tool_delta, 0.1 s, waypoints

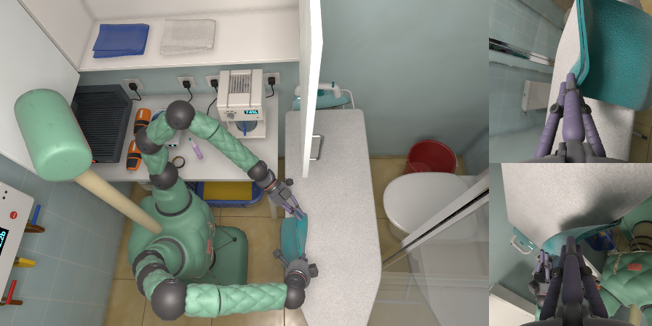R 56 1259 216, 20 81 55, -19 59 -79, 9. L 57 1270 377, 63 48 -62, -78 41 -47, 10. Camera 2297, -11 89 43, 99 12 0

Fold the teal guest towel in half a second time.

R554493511500500500492 L498461535504503503490
